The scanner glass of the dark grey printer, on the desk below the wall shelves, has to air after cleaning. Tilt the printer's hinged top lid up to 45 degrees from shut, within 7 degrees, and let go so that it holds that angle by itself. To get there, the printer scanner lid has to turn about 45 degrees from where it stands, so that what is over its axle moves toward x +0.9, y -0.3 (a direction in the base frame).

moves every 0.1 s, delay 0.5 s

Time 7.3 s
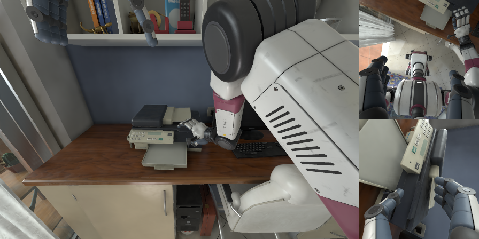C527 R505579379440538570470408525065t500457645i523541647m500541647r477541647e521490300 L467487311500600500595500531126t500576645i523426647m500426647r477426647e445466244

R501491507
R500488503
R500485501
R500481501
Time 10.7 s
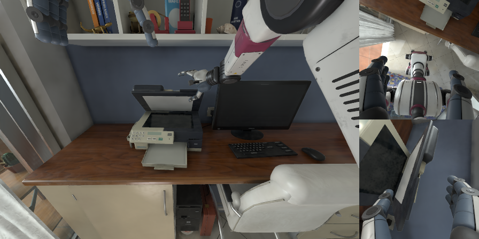C527 R506529404440538570470408524122t500430646i523570647m500570647r477570647e534475290 L467487311500600500595500531126t500576645i523426647m500426647r477426647e445466244

R499500487e497497489
R499500493e498499494
Re499500498
hold
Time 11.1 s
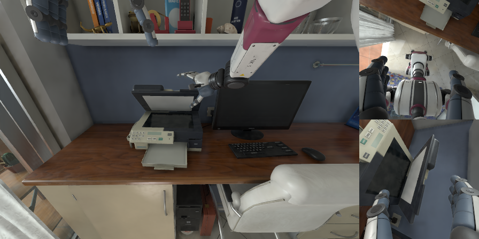C527 R506529388440538571470408524126t500424645i523574646m500574647r477574647e531469278 L467487311500600500595500531126t500576645i523426647m500426647r477426647e445466244

hold
hold
hold
hold
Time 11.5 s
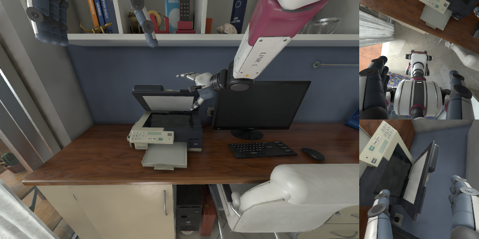C527 R506529382440538570470408524126t500425645i523574647m500574647r477574647e530468272 L467487311500600500595500531126t500576645i523426647m500426647r477426647e445466244

R500500499
hold
hold
hold
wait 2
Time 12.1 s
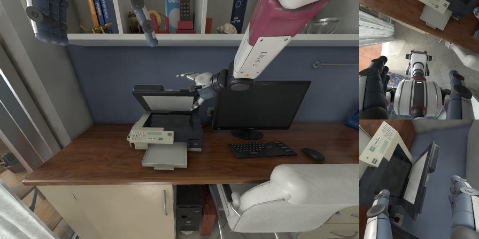C527 R506529382440539570470408525126t500425645i523574647m500574647r477574647e529468272 L467487311500600500595500531126t500576645i523426647m500426647r477426647e445466244

hold
hold
hold
hold
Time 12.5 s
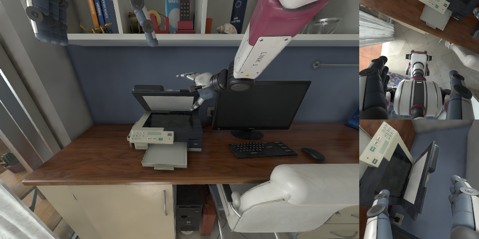C527 R506529382440539570470408525126t500425645i523574647m500574647r477574647e529468272 L467487311500600500595500531126t500576645i523426647m500426647r477426647e445466244

hold
hold
hold
hold
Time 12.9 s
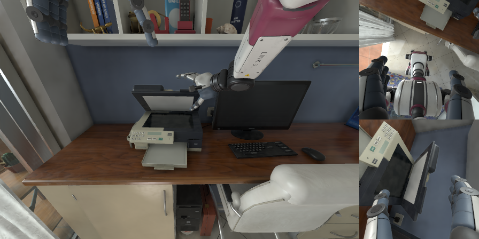C527 R506529382440539570470408525126t500425645i523574647m500574647r477574647e529468272 L467487311500600500595500531126t500576645i523426647m500426647r477426647e445466244

done
